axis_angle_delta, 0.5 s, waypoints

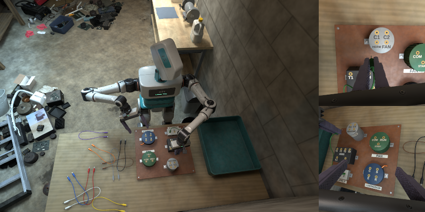R 395 -204 266, 44 37 -82, 1 -91 -41, 128. L 577 58 167, 16 -5 -99, 12 -99 7, 11. Base. Camera 892 -193 1411, -50 12 -86, 15 99 6

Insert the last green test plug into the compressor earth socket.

right position: 0.0 0.0 0.0
left position: -15.2 -13.1 -1.5; rotation: -0.08 0.99 0.12 30.2; gripper: 0.0
base: 0.0 0.0 0.0
